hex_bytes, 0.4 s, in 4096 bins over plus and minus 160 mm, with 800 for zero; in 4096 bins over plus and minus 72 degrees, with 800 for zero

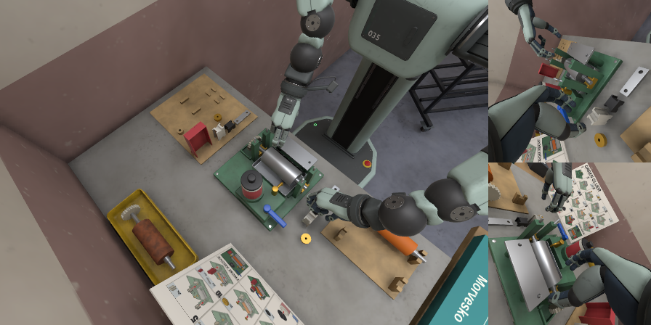R 80 571 354, -7 100 -1, -41 -4 -91, 55, tips 13 5 105, 20 73 105, 5 73 105, -9 34 55. L 163 600 146, -16 98 -15, 71 1 -70, 30, tips 13 -18 105, 20 -61 105, 5 -61 105, -8 -34 56. Base. Camera 715, -4 90 43, 100 5 0

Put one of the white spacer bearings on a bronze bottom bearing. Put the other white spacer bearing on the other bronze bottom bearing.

2D17E57867857834B34E68008008008008008008008008008008008008027AC8D48027C58209DF800800800800800800800800800800800800800800800
